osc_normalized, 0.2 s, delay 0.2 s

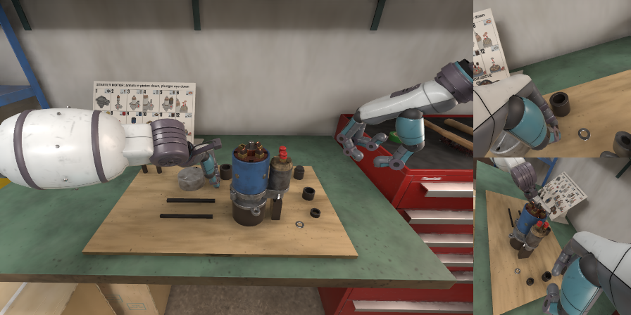R 623 -259 207, 1 -1 -100, 68 73 0, 7, tips 24 39 134, 26 78 136, 9 54 93. L 787 80 34, 8 -30 -95, -99 -9 -6, 0, tips 22 -43 154, 25 -66 155, 9 -54 87. Base. Camera 256 2 437, 86 2 -52, 2 -100 0

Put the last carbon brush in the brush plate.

[0.000, 0.000, 0.000, 0.000, 0.000, 0.000, 0.89, 0.000, 0.000, 0.000, 0.000, 0.000, 0.000, 0.000, 0.000, 0.000, 0.002, 0.001, 0.070, 0.000, 0.000, 0.000, 1.00, 0.000, 0.000, 0.000, 0.000, 0.000, 0.000, 0.000, 0.000, 0.000, 0.000, 0.000, 0.000]
